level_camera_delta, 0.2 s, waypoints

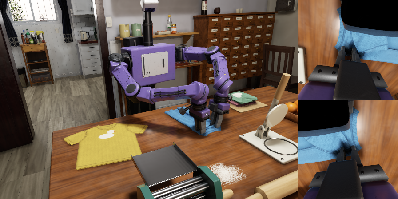R 228 514 905, 11 99 7, 48 1 -88, 21. L 316 514 954, -12 99 -5, -48 -1 88, 21. Base. Camera 531, -2 35 93, 100 5 0

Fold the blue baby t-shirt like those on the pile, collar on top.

R502504498500500500485 L501504500501500501485 B500500500
